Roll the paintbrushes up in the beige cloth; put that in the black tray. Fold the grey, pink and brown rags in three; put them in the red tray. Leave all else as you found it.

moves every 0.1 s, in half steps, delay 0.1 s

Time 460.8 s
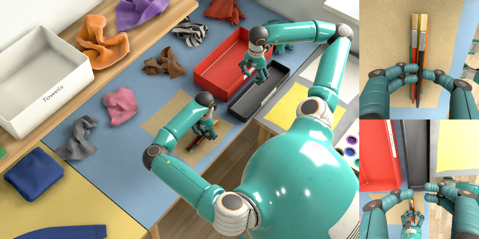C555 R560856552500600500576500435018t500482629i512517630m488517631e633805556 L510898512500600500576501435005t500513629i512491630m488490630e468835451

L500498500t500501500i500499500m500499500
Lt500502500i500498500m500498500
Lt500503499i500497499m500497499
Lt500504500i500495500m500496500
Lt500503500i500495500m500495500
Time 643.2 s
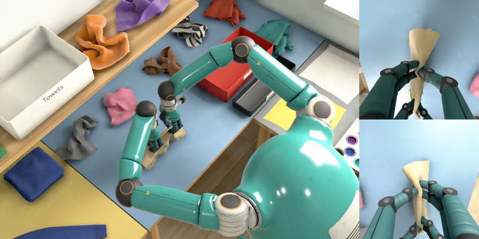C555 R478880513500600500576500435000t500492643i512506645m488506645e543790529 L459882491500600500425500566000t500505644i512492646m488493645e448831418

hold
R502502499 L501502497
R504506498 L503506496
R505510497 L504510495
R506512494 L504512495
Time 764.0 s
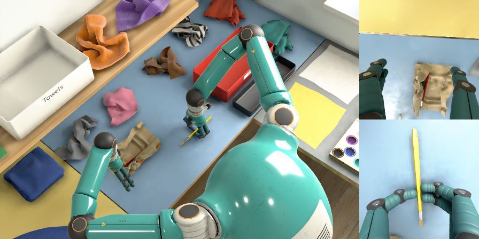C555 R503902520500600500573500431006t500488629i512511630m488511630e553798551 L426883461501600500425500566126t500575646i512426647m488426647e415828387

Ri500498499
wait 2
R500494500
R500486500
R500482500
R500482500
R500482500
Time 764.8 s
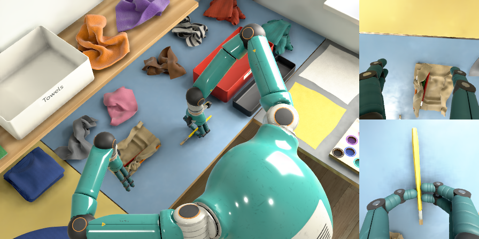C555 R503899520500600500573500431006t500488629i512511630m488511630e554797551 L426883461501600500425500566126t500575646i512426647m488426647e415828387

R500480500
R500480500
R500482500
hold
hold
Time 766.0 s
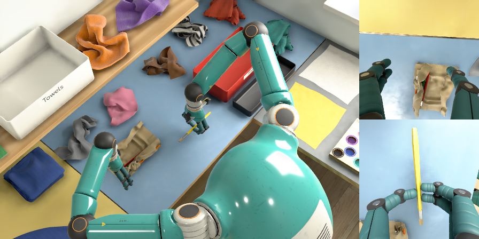C555 R500892519500600500572500431006t500488629i512511630m488511630e554794550 L426883460501600500425500566109t500564646i512438647m488438647e415828386

R458476486 L499506494t500494500i500511500m500511500
R457480485e464486483 Lt500494500i500512500m500512500
R455488484 L499502498499500503500t500493500i500513496m500512498
R455494484 Lt500492500i500512492m500512494
R455498484498502501500 L500502500500500500500t500492500i500514485m500513487
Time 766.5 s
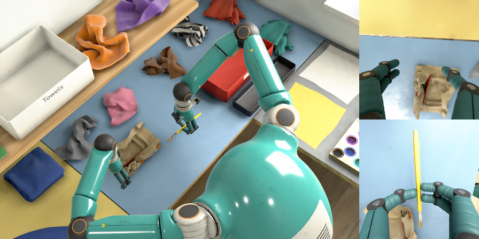C555 R489887516500600500572500431006t500488629i512511631m488510630e544792546 L426884459500600500424500566080t500554646i512457644m488455645e415828386

R453500485 Lt500491498i500512488m500512486
R452500483 Lt500491494i500511492m500511490
R452500483 Lt500491491i500510498m500510496
R452500483 Lt500490487i500511499m500510499
R453500485 Lt500489489i500505500m500505500
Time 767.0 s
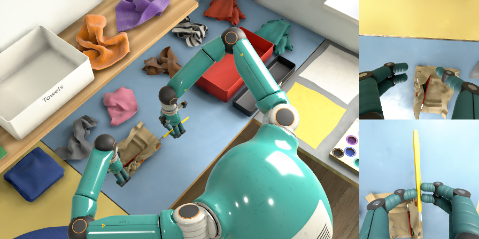C555 R476887511500600500571500430006t500488629i512511631m488510630e533794541 L426885459500600500424500566047t500539639i512475631m488474631e415829386

R453500485 Lt500490493i500505500m500505500
R452500483 Lt500492497m500505500
R452500483e460506472 Lt500494500m500504500
R452500483500502500500i500497498m500498499 Lt500494500
R452500483 Lt500497500
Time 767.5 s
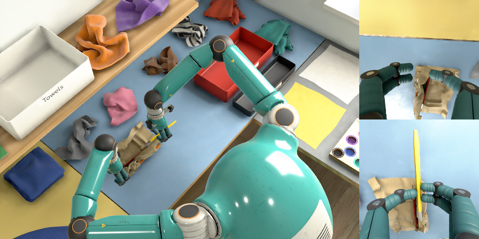C555 R463887507500600500571500430006t500488629i512511631m488510630e522797535 L426885459500600500424500566027t500526630i512482631m488481631e415829386

R453500485 Lt500496499i500503499m500502499
R453500485 Lt500499500i500501500m500501500
R454504482 Lt500497499i500502499m500503499
R455508481 Lt500497500i500499500m500499500
R457512480
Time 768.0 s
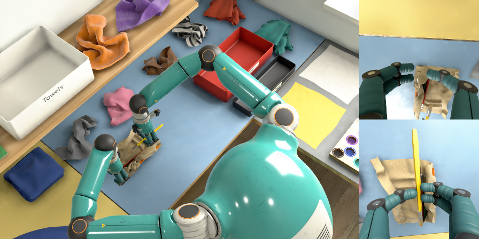C555 R450888503500600500571500429006t500488629i512510630m488510630e513802527 L426885459500600500424500566020t500521629i512484630m488484630e415829386

R458516477
R461518478
R469516481
R477512487
R487506493
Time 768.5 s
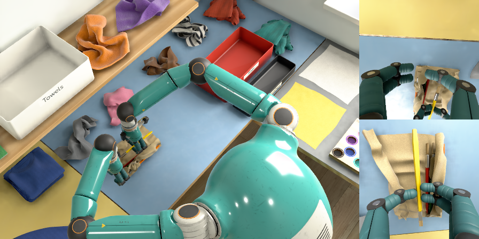C555 R440892497500600500571500429006t500488629i512510630m488510630e505808519 L426885459500600500424500566020t500519629i512483630m488482630e415829386

hold
hold
hold
R500502500
R501508497
R500514496
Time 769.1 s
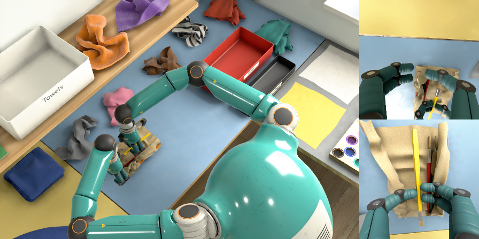C555 R439892497500600500571500429006t500488629i512510630m488510630e505808519 L426885459500600500424500566020t500519629i512483630m488482630e415829386

R500518496
R500516496
R501512497
hold
hold
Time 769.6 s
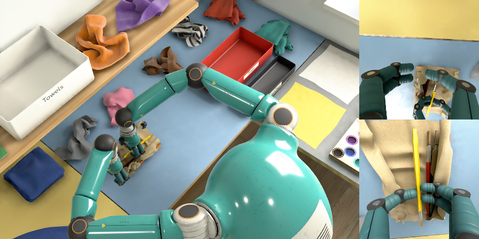C555 R439896496500600500571500429006t500488629i512510630m488510630e504810519 L426885459500600500424500566020t500519629i512483630m488482630e415829386

hold
R500500500
R500502500
R500504500
R500504500
R499506498
R499506498
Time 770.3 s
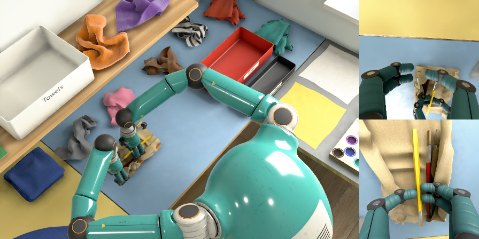C555 R439897496500600500571500429006t500488629i512510630m488510630e504811518 L426885459500600500424500566020t500519629i512483630m488482630e415829386

R500506500
R500506500
R500506500
R500506500
R500506500
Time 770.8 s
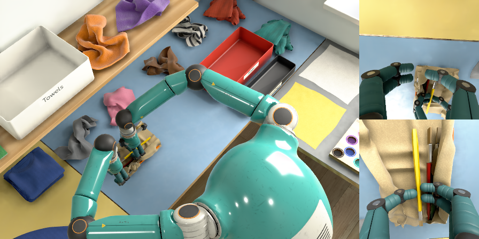C555 R439898496500600500571500429005t500488629i512510630m488510630e504812518 L426885459500600500424500566020t500519629i512483630m488482630e415829386

R500508500
R500500500
hold
hold
hold
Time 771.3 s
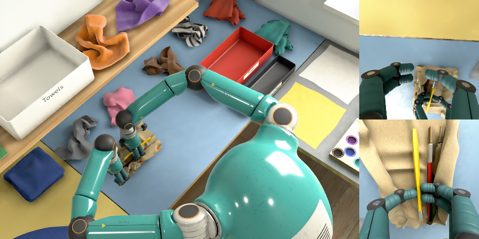C555 R439899496500600500571500429005t500488629i512510630m488510630e504812518 L426885459500600500424500566020t500519629i512483630m488482630e415829386

hold
hold
Rt500503499
Rt500501499i500499500m500499500
Rt500497500i500504500m500503500
Rt500495501i500506501m500506501
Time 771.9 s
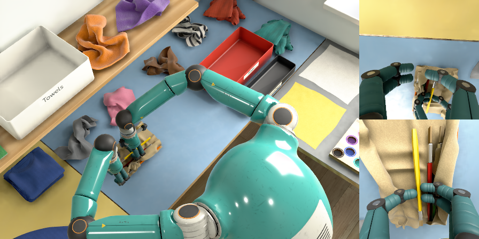C555 R439899496500600500571500429007t500487629i512511630m488511630e504812518 L426885459500600500424500566020t500519629i512483630m488482630e415829386

Rt500495500i500506500m500506500
hold
R502500499m500502500
hold
R500500500
